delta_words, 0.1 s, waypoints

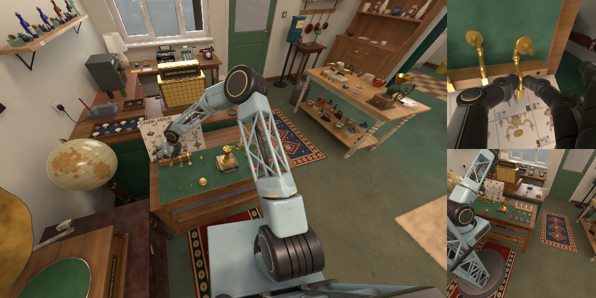R -361 794 622, -36 93 10, -90 -31 -30, 2, tips 0 -14 175, 30 97 176, 0 11 178, -30 100 174. Base. Head -8 49. Camera 910, 0 75 66, 100 0 0

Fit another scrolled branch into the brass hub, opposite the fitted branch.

R near 1 close 2t500522489i500498501m500466480r500495503 B500500500 E499500
